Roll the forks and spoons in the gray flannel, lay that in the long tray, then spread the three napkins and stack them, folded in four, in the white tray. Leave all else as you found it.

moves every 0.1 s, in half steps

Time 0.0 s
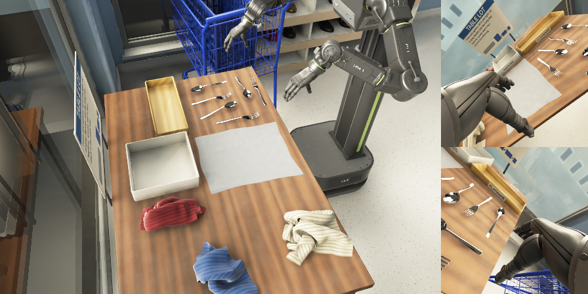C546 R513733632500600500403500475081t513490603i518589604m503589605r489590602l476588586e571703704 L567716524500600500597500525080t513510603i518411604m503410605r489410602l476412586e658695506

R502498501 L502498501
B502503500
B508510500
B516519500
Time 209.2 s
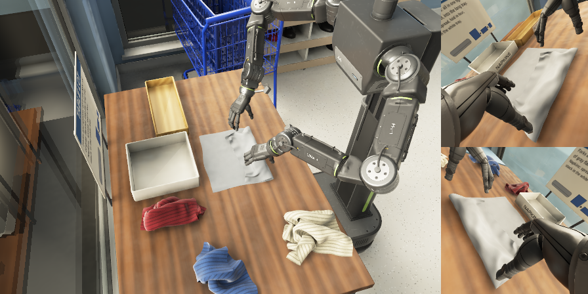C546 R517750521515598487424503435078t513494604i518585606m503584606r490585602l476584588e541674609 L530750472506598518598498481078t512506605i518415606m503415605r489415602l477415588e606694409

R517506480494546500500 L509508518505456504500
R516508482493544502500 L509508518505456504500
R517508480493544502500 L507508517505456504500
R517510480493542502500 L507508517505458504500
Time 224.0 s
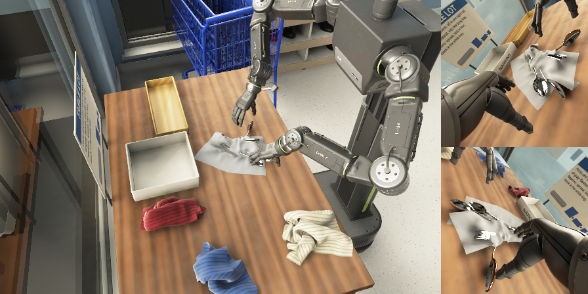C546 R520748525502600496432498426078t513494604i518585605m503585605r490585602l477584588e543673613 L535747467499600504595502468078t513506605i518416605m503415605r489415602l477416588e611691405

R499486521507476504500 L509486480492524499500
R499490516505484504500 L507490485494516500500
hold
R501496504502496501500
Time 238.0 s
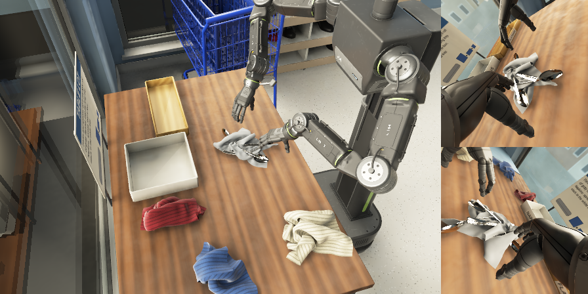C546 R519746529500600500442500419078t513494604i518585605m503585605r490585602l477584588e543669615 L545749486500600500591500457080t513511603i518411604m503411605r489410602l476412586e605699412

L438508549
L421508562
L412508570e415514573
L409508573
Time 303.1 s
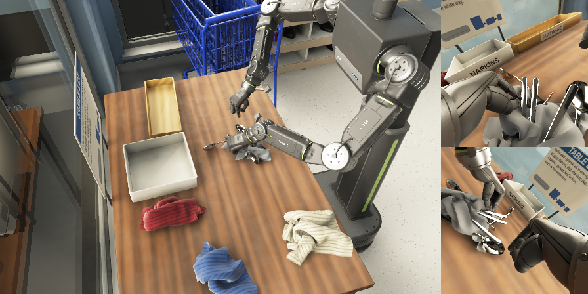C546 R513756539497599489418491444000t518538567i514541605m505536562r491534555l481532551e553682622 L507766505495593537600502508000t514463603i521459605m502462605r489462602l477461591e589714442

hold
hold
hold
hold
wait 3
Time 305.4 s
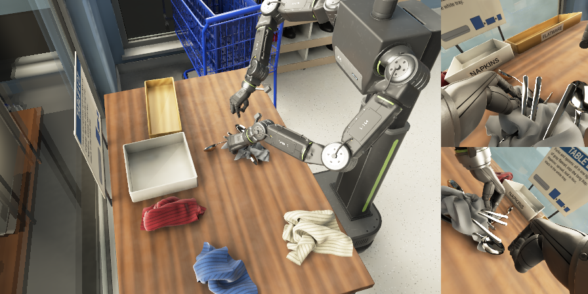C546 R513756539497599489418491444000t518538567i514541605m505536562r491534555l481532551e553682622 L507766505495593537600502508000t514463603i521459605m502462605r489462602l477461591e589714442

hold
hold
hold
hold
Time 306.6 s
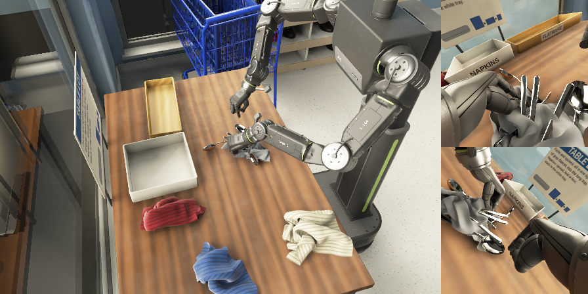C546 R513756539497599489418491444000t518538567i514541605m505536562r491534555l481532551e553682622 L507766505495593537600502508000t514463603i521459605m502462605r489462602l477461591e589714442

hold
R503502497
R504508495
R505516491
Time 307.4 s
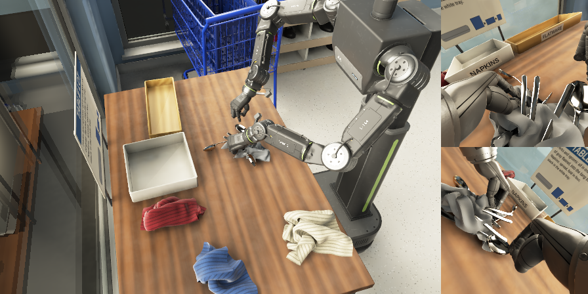C546 R513761537497599489418491444000t518538567i514541605m505536562r491534555l481532551e553686619 L507766505495593537600502508000t514463603i521459605m502462605r489462602l477461591e589714442

R504524495
R503520497
R503520499
R503518499
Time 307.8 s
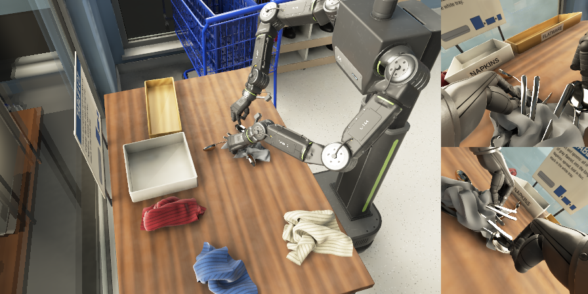C546 R513765536497599489418491444000t518538567i514541605m505536562r491534555l481532551e552688618 L507766505495593537600502508000t514463603i521459605m502462605r489462602l477461591e589714442

R503518499
R503518499
R503516499
R503514499
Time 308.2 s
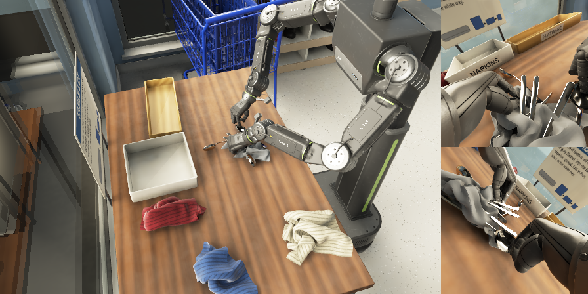C546 R513768536497599489418491444000t518538567i515539604m505536562r491534555l481532551e553689617 L507766505495593537600502508000t514463603i521459605m502462605r489462602l477461591e589714442

R502514501
hold
Ri499503501
Ri499504501
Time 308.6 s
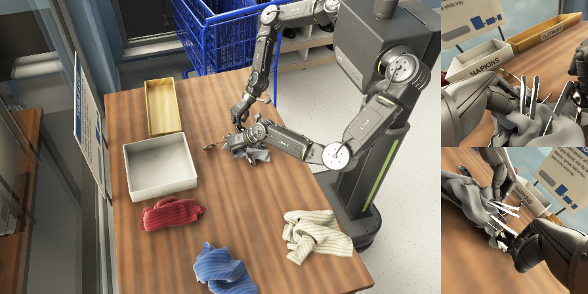C546 R513768536496599489418491444000t518537567i515537603m505536562r491534555l481532551e553690617 L507766505495593537600502508000t514463603i521459605m502462605r489462602l477461591e589714442

Ri499505502
R504512501i499504502
Ri499507502
Ri499506502
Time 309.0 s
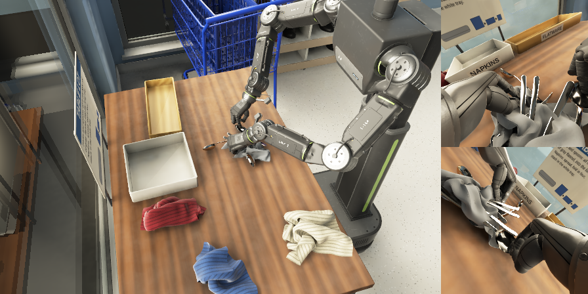C546 R513768536496599489418491444000t518537567i515537603m505536562r491534555l481532551e553690617 L507766505495593537600502508000t514463603i521459605m502462605r489462602l477461591e589714442

Ri499507502
hold
Ri499507503
Ri498509503
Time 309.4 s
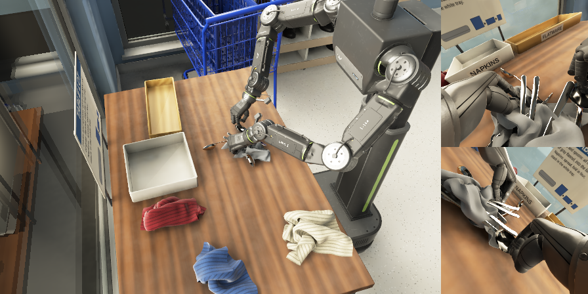C546 R513768536496599489418491444000t518537567i515538603m505536562r491534555l481532551e553690617 L507766505495593537600502508000t514463603i521459605m502462605r489462602l477461591e589714442

Ri498510503
Ri498509503
Ri498509503
Ri498510503
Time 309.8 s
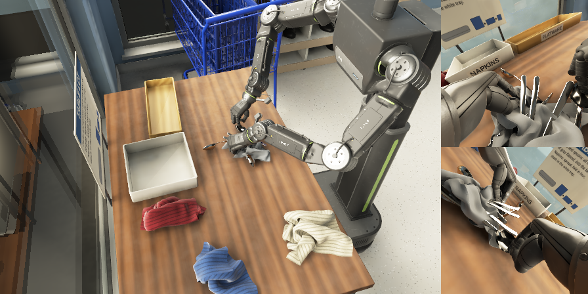C546 R513768536496599489418491444000t518537567i515538604m505536562r491534555l481532551e553690617 L507766505495593537600502508000t514463603i521459605m502462605r489462602l477461591e589714442

Ri499508502
hold
Ri498511503
Ri498512504
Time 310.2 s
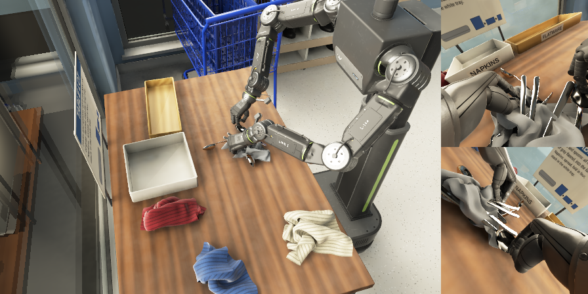C546 R513768536496599489418491444000t518537567i515538603m505536562r491534555l481532551e553690617 L507766505495593537600502508000t514463603i521459605m502462605r489462602l477461591e589714442

Ri498508503
Ri498510503
Ri499505502
Ri499508503
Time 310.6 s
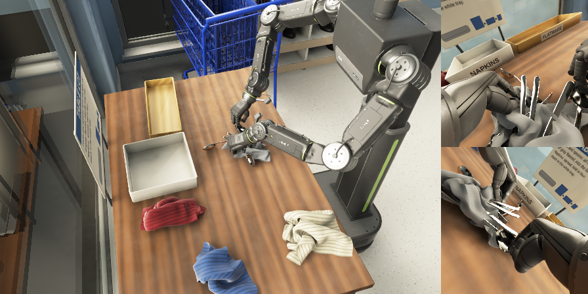C546 R513768536496599489418491444000t518537567i515539603m505536562r491534555l481532551e553690617 L507766505495593537600502508000t514463603i521459605m502462605r489462602l477461591e589714442

Ri499503502
Ri499505502
Ri499503501
Ri500502500
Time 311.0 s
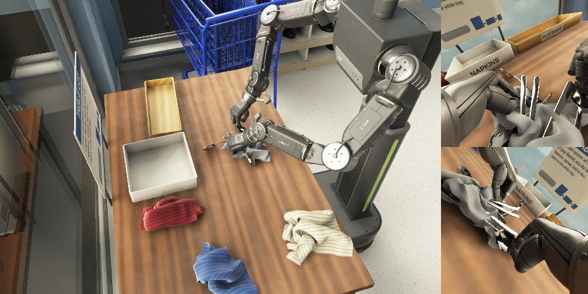C546 R513768536496599489418491444000t518537567i515537603m505536562r491534555l481532551e553690617 L507766505495593537600502508000t514463603i521459605m502462605r489462602l477461591e589714442

hold
Ri499503501
Ri500501501
Ri499503502
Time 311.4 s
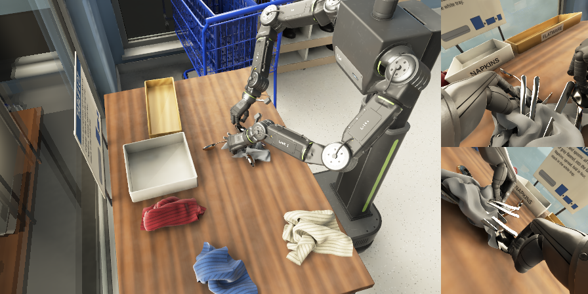C546 R513768535496599489418491444000t518537567i515537603m505536562r491534555l481532551e553690617 L507766505495593537600502508000t514463603i521459605m502462605r489462602l477461591e589714442

Ri499502501
Ri500499500
Ri500499499
Ri500498499
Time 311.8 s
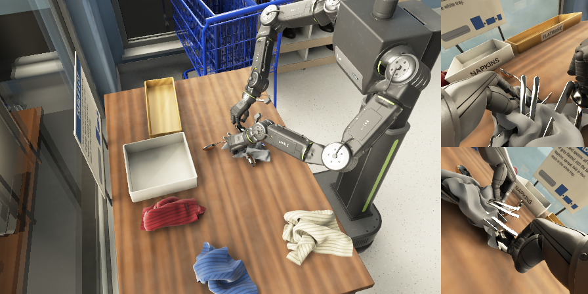C546 R513768535496599489418491444000t518537567i515536603m505536562r491534555l481532551e553690617 L507766505495593537600502508000t514463603i521459605m502462605r489462602l477461591e589714442

hold
hold
Ri500499500
Ri500501501 L503496499t501487494i495511495m502505497
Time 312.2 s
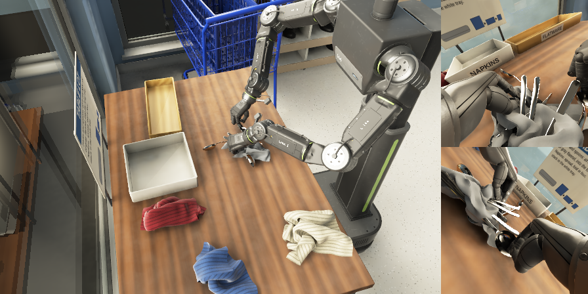C546 R513769536496599489418491444000t518537567i516533601m505536562r491534555l481532551e553690617 L507766505495593537600502508000t514463603i521459605m502462605r489462602l477461591e589714442

R504508501 L504492495502500501500
L505484491504500501500
R504510501 L508476488506500502500
L509470486506500500500
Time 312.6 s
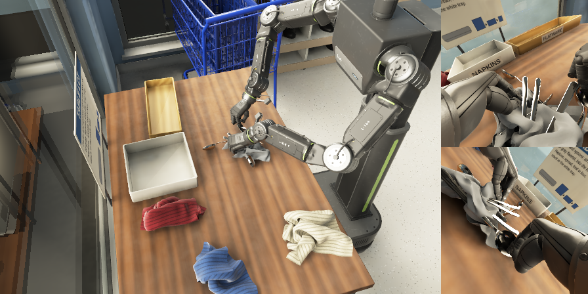C546 R513769536497599489418491444000t518537567i516532601m505536562r491534555l481532551e553690617 L508764504495592538600502508000t513463603i520458605m504461606r489462602l477461591e590713440

R504512501 L509468484506500500500
Ri499503501 L510472482
L513476479504500501500t502485493i496513494m500507496
R506512502i499504502 L516484471t502481491i496515493m500508496
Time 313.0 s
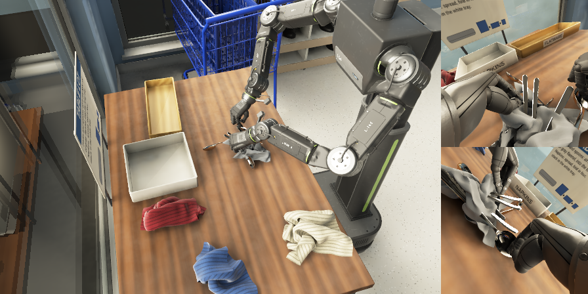C546 R513769535497599489418491444000t518537567i516532601m505536562r491534555l481532551e553690616 L509760501495591541600502508000t513463603i520458605m503461606r489462602l477461591e592712435

R506512502i499505502 L518490466t502487495i497512495m501506497
Ri498506503 L518494464i498513494
L521496463t502487494e516486463
L521498463e518486464
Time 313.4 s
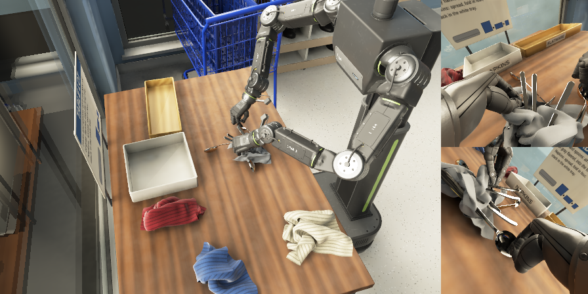C546 R513769536497599489418491444000t518537567i516532601m505536562r491534555l481532551e553690616 L512758495494591542600503508000t513463603i517457606m505462606r489462602l477461591e595711430

L521498463
L518496464t502482491i500516493m499506496
Ri498506502 L518496464t503478489i500518492m499507495
Ri498507502 L516498471t504475486i499520490m500508494
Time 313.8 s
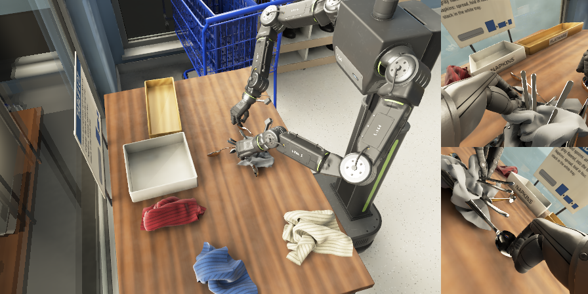C546 R513769536497599489418491444000t518537567i516532601m505536562r491534555l481532551e553690617 L515758489494591542600503508000t513464603i517457606m504463605r489462602l477461591e599709425

Ri498508503 L511498480t504471483i498522489
L508498490t504469480i497523488m500509494
Lt505468479i496524487m501510494
hold
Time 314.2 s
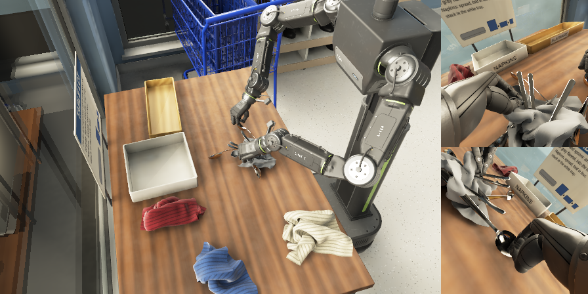C546 R513769536497599489418491444000t518537567i516533601m505536562r491534555l481532551e553690617 L517758486494591542600502508000t513463603i519458606m504463605r489462602l477461591e600708423

Ri498506503
hold
hold
hold
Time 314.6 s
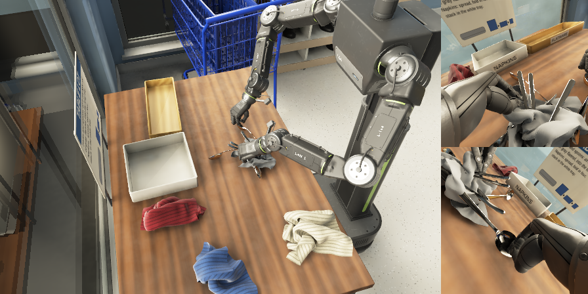C546 R513769536497599489418491444000t518537567i516532601m505536562r491534555l481532551e553690616 L517758486494591542600502508000t513463603i519458606m503463605r489462602l477461591e600708423

L501500496
L505500491
L510500482
Ri499506503 L514500475
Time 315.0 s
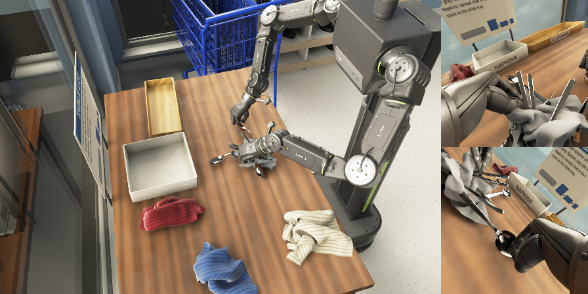C546 R513769536497599489418491444000t518537567i516532601m505536562r491534555l481532551e553690616 L517758485494591542600502508000t513463603i519458606m503463605r489462602l477461591e601708422

L518500470
L519500466
L520500465
L520500465
